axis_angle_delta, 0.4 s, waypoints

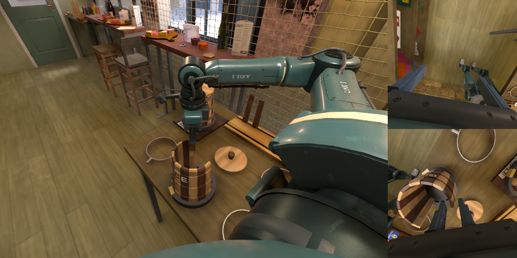R 380 -322 1049, -1 0 -100, 75 -66 0, 26. L 372 412 1297, 0 0 -100, 0 -100 0, 110. Base. Head -43 41. Camera 91 -57 1425, 55 -51 -66, -68 -73 0

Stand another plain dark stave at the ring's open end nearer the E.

right position: -3.7 -7.8 3.9; rotation: -0.01 -0.01 -1.00 9.6
left position: 0.0 0.0 0.0
base: 0.0 0.0 0.0
head: 0.1 0.0
